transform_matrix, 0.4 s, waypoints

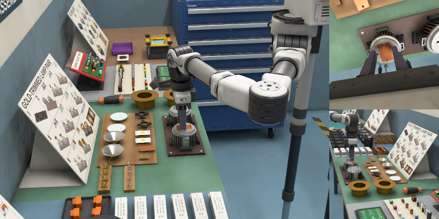R 578 -11 85, -1 -1 -100, -5 -100 1, 37. Base. Camera 766 1242 741, -10 -90 -43, -99 12 -2
matrix: 0.999 -0.045 -0.011 0.578 -0.045 -0.999 -0.005 -0.011 -0.010 0.006 -1.000 0.085; gripper: 0.037
base: 0.000 0.000 0.000

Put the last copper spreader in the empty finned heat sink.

matrix: 1.000 0.022 -0.011 0.687 0.022 -1.000 -0.013 0.011 -0.011 0.013 -1.000 0.054; gripper: 0.042
